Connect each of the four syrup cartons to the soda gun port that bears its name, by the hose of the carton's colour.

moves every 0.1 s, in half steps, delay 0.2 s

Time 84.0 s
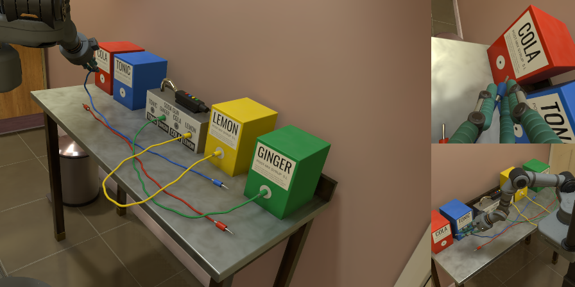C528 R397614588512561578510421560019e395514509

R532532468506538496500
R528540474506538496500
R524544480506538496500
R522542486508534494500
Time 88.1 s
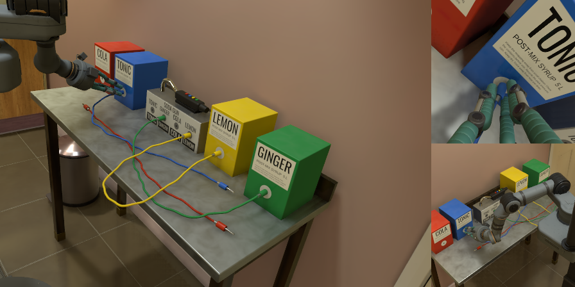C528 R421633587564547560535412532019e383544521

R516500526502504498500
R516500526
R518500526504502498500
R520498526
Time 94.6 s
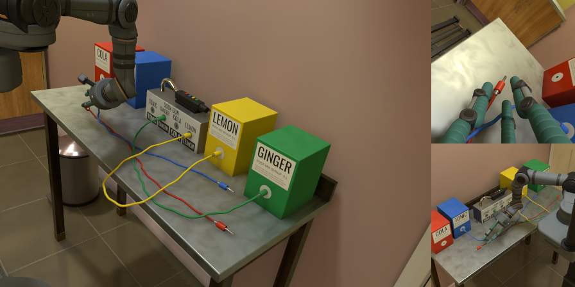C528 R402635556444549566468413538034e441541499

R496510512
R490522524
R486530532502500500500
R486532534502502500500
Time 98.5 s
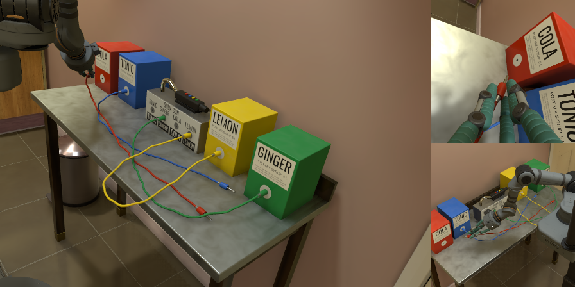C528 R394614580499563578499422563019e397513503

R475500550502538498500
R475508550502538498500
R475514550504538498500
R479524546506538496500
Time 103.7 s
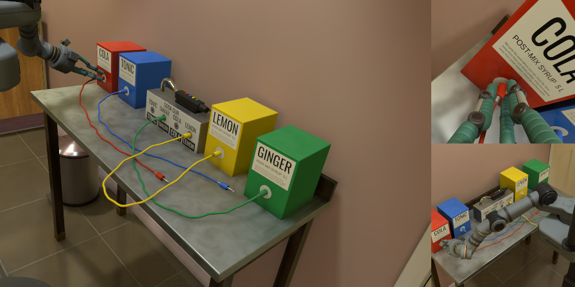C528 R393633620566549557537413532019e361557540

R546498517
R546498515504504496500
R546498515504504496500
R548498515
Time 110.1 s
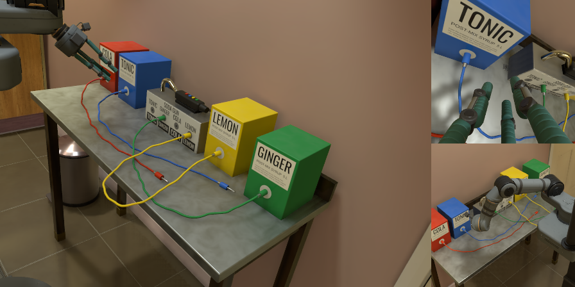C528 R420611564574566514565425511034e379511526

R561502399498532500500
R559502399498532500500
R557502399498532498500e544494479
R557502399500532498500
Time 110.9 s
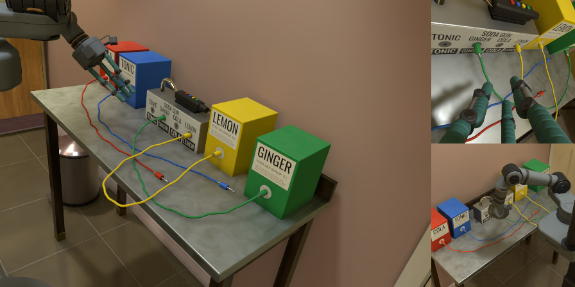C528 R446611521573565479563424482034e398507518

R555520401496530492500e556530489
R555526405496530492500
R551540409494530492500
R549554415494528490500
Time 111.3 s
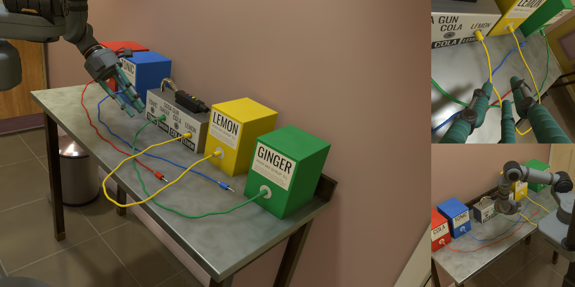C528 R457614502570562464555421472034e407511517

R543566429492522488500
R535574438490516488500
R527564454492508492500
R520546470
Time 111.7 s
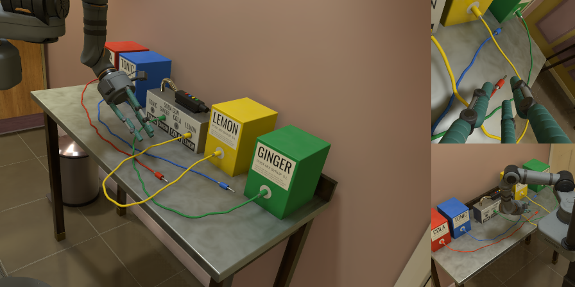C528 R468627482565553445541415466034e421533518

R510524486
R504508494
hold
hold
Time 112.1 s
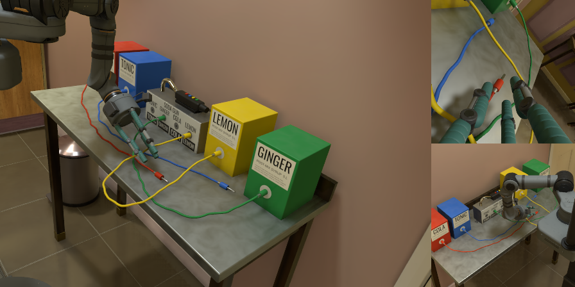C528 R472636476565549442537413468034e424540517

hold
hold
R508510490500500498500
R516522482
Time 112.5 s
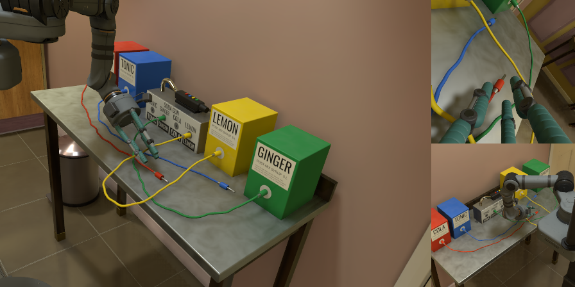C528 R472636477565550443538413467034e424540517

R522528476500502498500
R524530474498502498500
R520526478
R514520484
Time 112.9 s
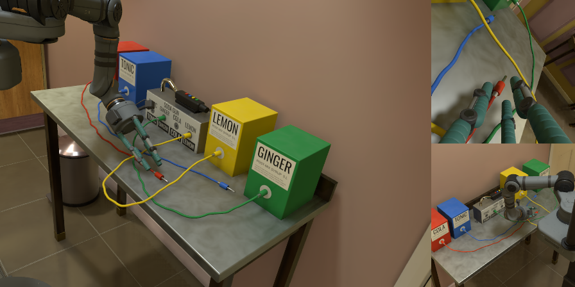C528 R476640472565549442536413467034e427545515

R506512492
R502508496502500498476e500508488
R502510498
R502512498
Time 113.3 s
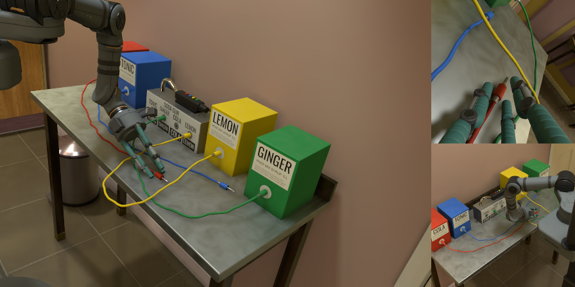C528 R478644470565548441535412468034e430550512

hold
hold
hold
hold
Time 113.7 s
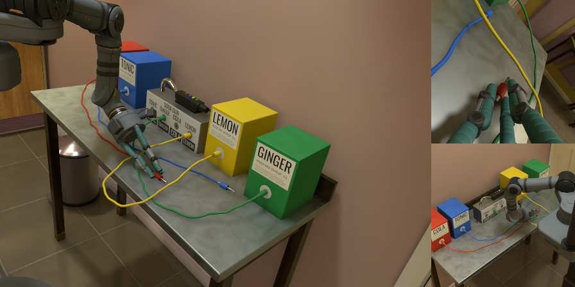C528 R478645469565547441535412468020e430551511

hold
hold
R502488506504498504500
R500468510506496508500
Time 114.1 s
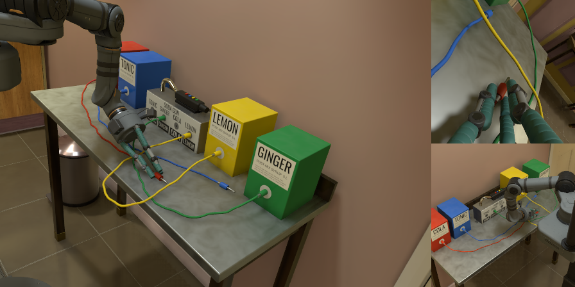C528 R478645469565547441535412468019e430551511

R496448512508486510500
R494438516508476510500
R494440520506470508500
R496448522504466506500
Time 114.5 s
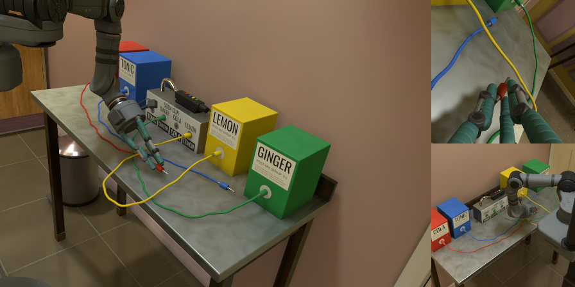C528 R478637472567554449543416467019e429540510

R498452524502466506500
R498452526502466506500
R496454530502464504500
R496458534500464504500
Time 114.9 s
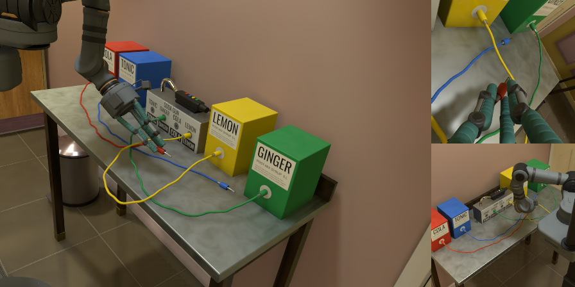C528 R477625476574560469555420476019e424524505

R494462538500464502500
R494468542500464502500e486464466
R493476548500464500500
R491484552500464500500
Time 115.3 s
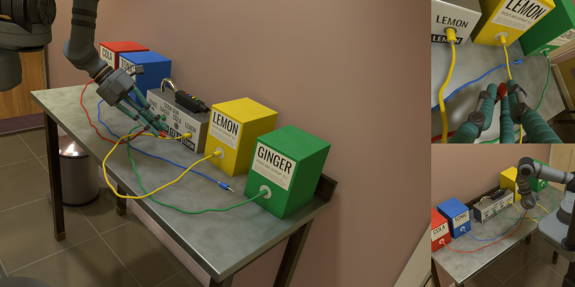C528 R475615485578562493562422494019e419511496

R491494554500464500500
R491502554500464500500
R491508552500464498500
R489514550502462496500
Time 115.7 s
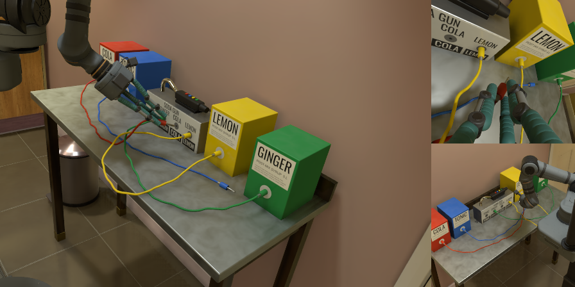C528 R474613495578562512561421509019e417509494

R491524548502462496500
R493532544502464496500
R496538538504464496500
R496540532504464496500
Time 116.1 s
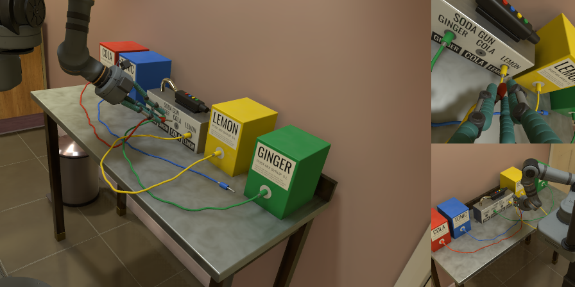C528 R472618506573559533554420525019e419514492

R500538526506468494500
R502536524506472494500
R506536524506476494500
R510534522506482494500
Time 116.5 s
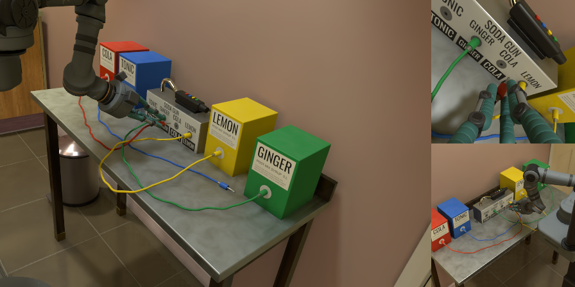C528 R471627514564554554541416535019e428530488

R512528520506488494500
R514520518504494496500
R510510510
hold
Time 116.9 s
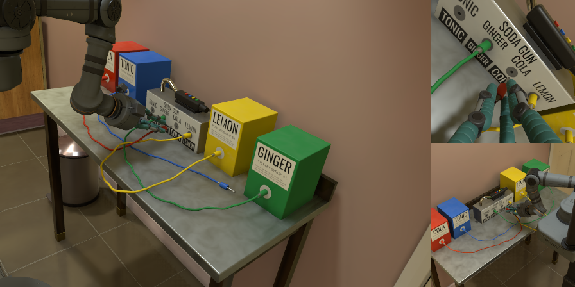C528 R474633518561549562534413535019e434540485

hold
hold
hold
R502500504
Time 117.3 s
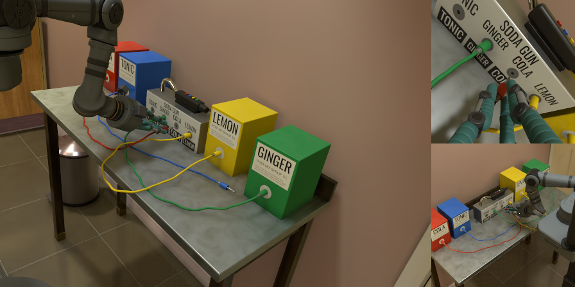C528 R474634519561549562534413535019e434540485

R506498506500502500500
R508496508
R510496508
R508498506
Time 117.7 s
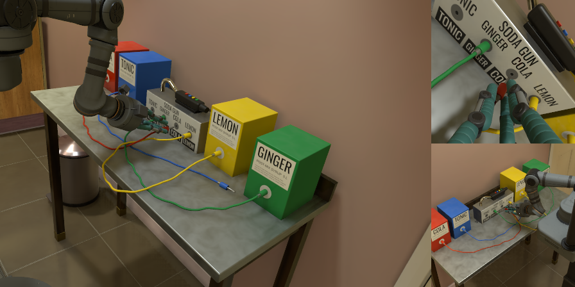C528 R475633520561549562535413535019e435540485

R508498506
R508500508
R508500508
R508500508
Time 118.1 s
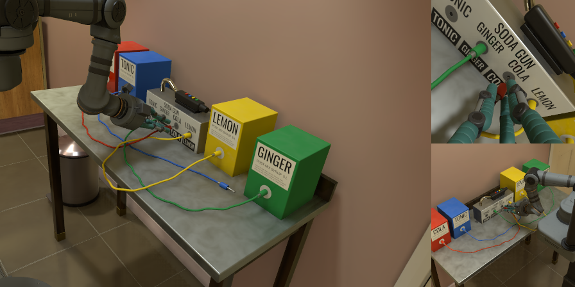C528 R477633521561549562535413535019e436539485

R508500506
R508500506
R510500508
R512500510500502500500
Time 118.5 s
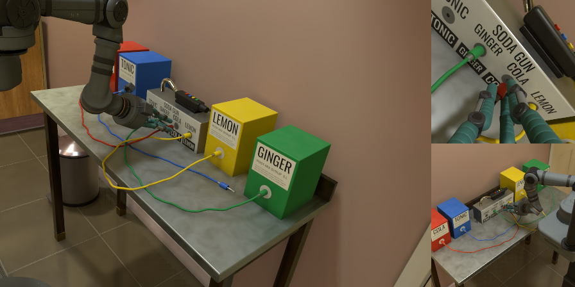C528 R478633523561549562535413535019e437538486

R514500514
R516500516502502498500
R518498518
R518498518504500496500
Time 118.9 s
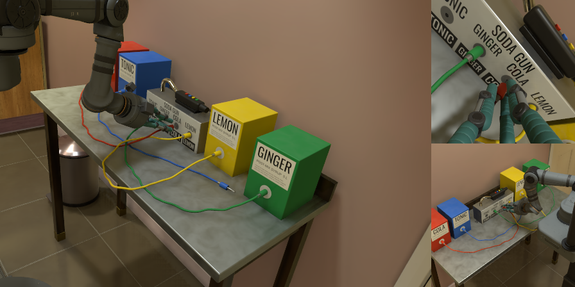C528 R479633523561550561535413536019e438538486

R518498518
R520496522506500496500
R522496526
R524496528
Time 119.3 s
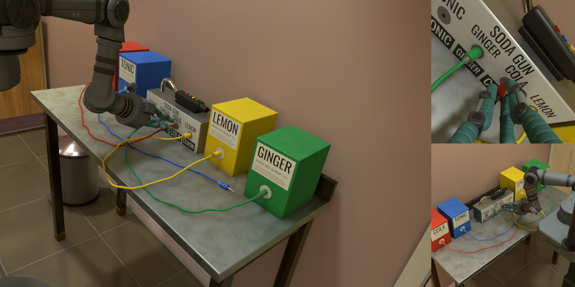C528 R480633524561549562535413535019e438538486

R526494532506500494500
R530494534
R532494538508500494500
R534492542510500492500
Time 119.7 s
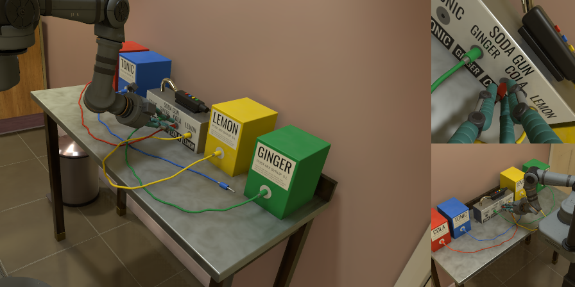C528 R480633524562549562535413535019e439538486

R534492542
R534490542
R504506504500500500500
R500506502500500500500
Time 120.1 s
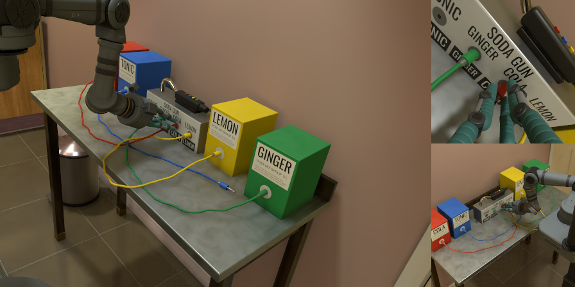C528 R481633526562549562534413534019e440539487

hold
hold
hold
hold
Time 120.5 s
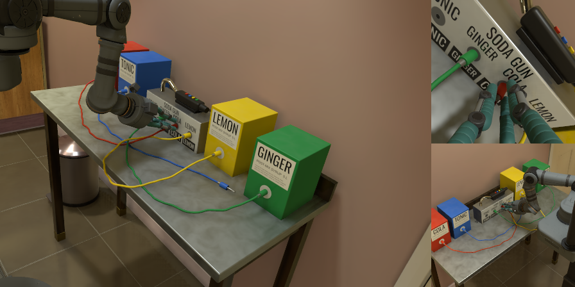C528 R481633526562548562534412534019e439539486

R498504500
R496504498
R494502494
R492502494
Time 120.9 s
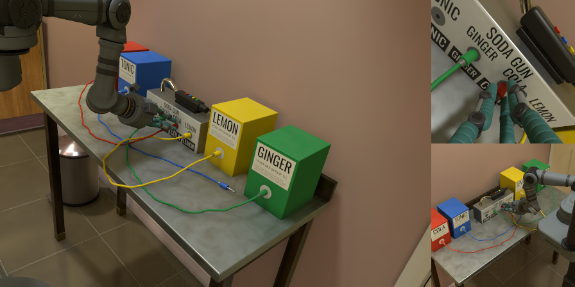C528 R481633526562548562534412534019e439539486

R490502492
hold
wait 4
R498498498500500500500
hold
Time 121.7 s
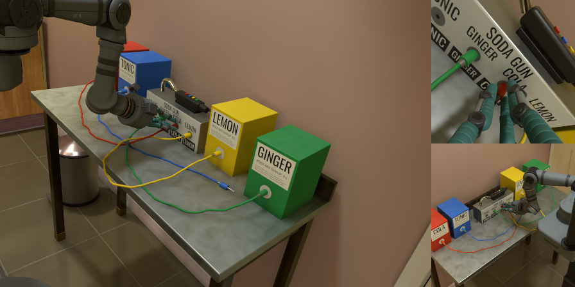C528 R481633526562548562534412534019e438539486

hold
hold
R500500500
hold
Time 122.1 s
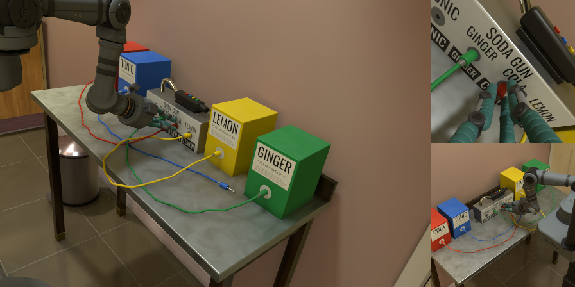C528 R481633526562548562534412534019e439539486

hold
hold
R500500500500500500510
R500500500500500500509
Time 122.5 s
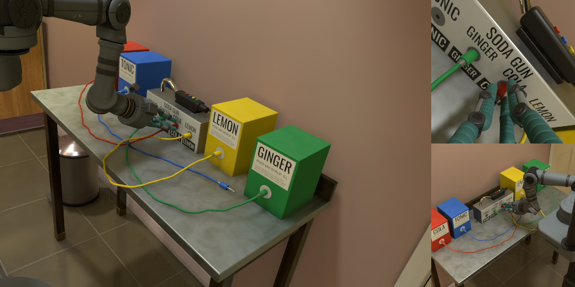C528 R481633526562548562534412534019e439539486

hold
hold
R498498498
R486488490496500504500
